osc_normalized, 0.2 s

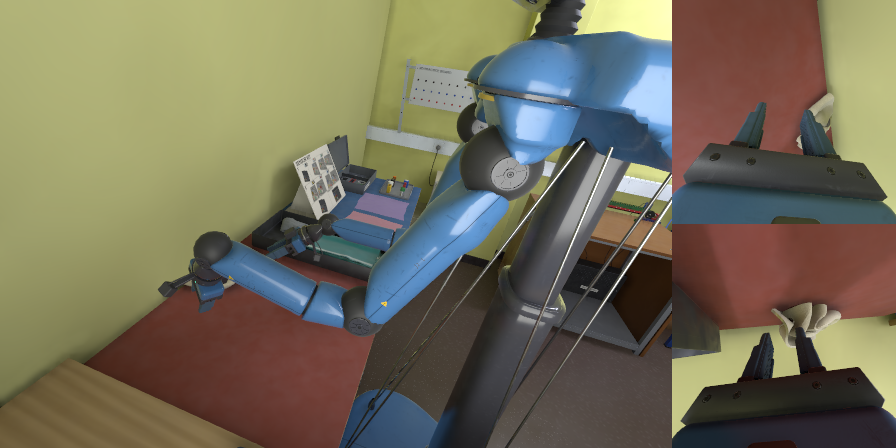R 612 -135 68, 76 32 -57, -39 92 0, 33. L 627 212 127, 38 -27 -88, 72 -52 47, 49. Base. Camera 183 761 704, 21 -87 -45, -94 -30 14

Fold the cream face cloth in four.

[0.020, 0.011, -0.014, 0.000, 0.000, 0.000, 0.30, 0.000, 0.000, 0.000, 0.000, 0.000, 0.000, -0.04, 0.000, 0.000, 0.000]
